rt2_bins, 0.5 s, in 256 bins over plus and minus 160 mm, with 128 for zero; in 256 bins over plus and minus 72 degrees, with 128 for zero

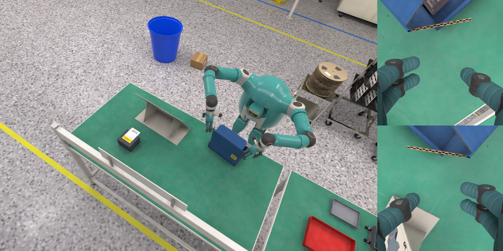R 566 -165 237, 4 11 -99, 72 69 10, 48, tips 0 -33 146, 12 32 146, -12 32 147. L 562 178 236, 4 -11 -99, -73 67 -10, 48, tips 0 33 145, 12 -32 147, -12 -32 147. Base. Camera 1404 208 1464, -50 -31 -81, -64 76 10

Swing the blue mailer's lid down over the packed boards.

0 131 128 122 122 131 131 158 128 128 128 128 128 128 128 128 128 131 129 123 134 132 126 157 128 128 128 128 128 128 128 128 128 128 128 128
